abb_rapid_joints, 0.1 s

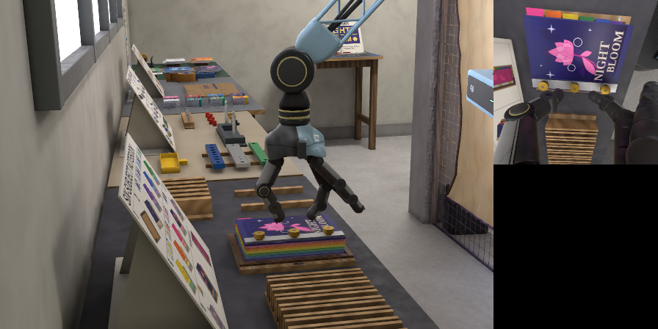R joints -65 53 -40 103 49 43 162, 601 385 110, 0 0 -100, -96 -27 0, 43, tips 0 -33 176, 30 120 162, 0 33 178, -30 119 162. Torso joints 589. Camera 561 1594 526, 11 -96 -26, -99 -10 -2
MoveAbsJ [-64.6,52.9,-40.3,103.1,49.2,43.5,161.9], vmax, fine, tool0;
g_MoveTo 42.7;
Set_thumb [0.0,-33.0,175.6];
Set_index [30.3,119.5,161.6];
Set_middle [0.0,33.0,177.6];
Set_ring [-30.3,119.2,161.6];
Set_torso [588.7];

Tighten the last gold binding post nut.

MoveAbsJ [-66.8,49.1,-43.3,104.0,46.1,46.5,164.3], vmax, fine, tool0;
g_MoveTo 48.3;
Set_thumb [0.0,-37.4,176.2];
Set_index [30.3,125.3,157.0];
Set_middle [0.0,34.4,178.1];
Set_ring [-30.3,125.0,156.7];
